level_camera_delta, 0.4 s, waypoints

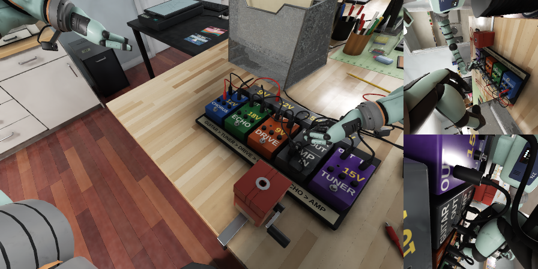R 233 392 317, -60 53 60, -70 0 -71, 3, tips 15 26 91, 16 45 92, 5 38 53. L -202 183 450, 54 64 55, -72 1 70, 20, tips 13 -17 91, 14 -62 92, 5 -37 62. Base. Head 28 38. Camera 483, -8 76 64, 99 11 0

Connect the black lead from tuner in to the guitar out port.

R501518500501500501497t503526482i507474476m500500501 L500500500500500500499t501500500i500500500m500500500 B501500500
